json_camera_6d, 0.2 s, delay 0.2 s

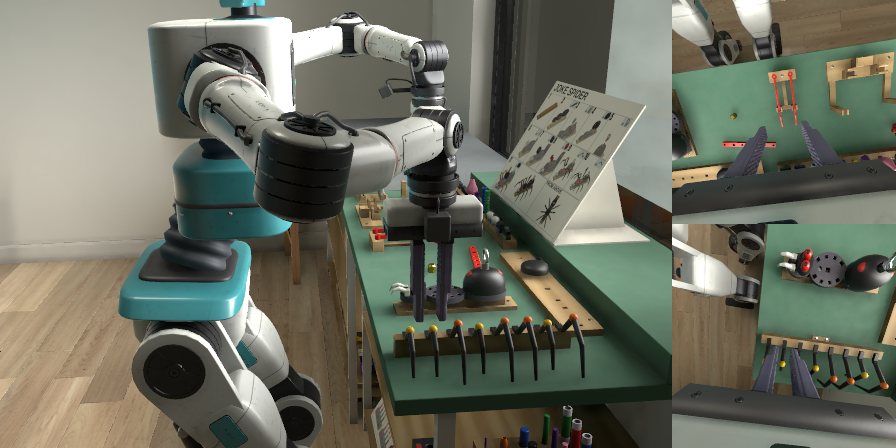R 135 125 961, 3 95 33, 100 -5 6, 21. L 188 -83 1393, 2 95 31, -7 -31 95, 64. Base. Camera 497, -2 -95 -31
{"right": {"position": [0.135, 0.125, 0.961], "rotation": [-0.069, -0.323, 0.944, 0.997, -0.046, 0.057], "gripper": 0.021}, "left": {"position": [0.188, -0.083, 1.393], "rotation": [-0.997, 0.044, -0.060, -0.071, -0.312, 0.948], "gripper": 0.064}, "base": [0.000, 0.000, 0.000]}

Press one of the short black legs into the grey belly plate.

{"right": {"position": [0.136, 0.136, 0.965], "rotation": [-0.069, -0.323, 0.944, 0.997, -0.046, 0.057], "gripper": 0.021}, "left": {"position": [0.188, -0.083, 1.393], "rotation": [-0.997, 0.044, -0.060, -0.071, -0.311, 0.948], "gripper": 0.064}, "base": [0.000, 0.000, 0.000]}
